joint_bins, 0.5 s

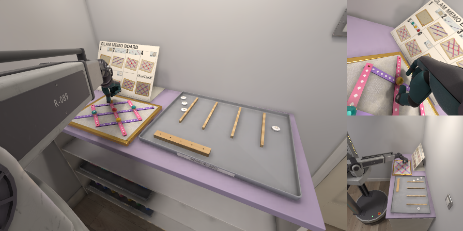R joints -41 78 130 -4 -41 7, 580 473 49, 0 0 -100, 80 59 0, 14, tips 17 24 104, 17 71 106, 6 36 87, -8 31 78, -18 32 70. Torso joints 674. Base. Camera 132 -172 458, 69 42 -58, 51 -86 -1

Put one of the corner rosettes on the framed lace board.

157 129 108 126 128 131 52 128 128 129 128 128 128 128 128 128 128 128 128 128 128 128 128 128 128 128
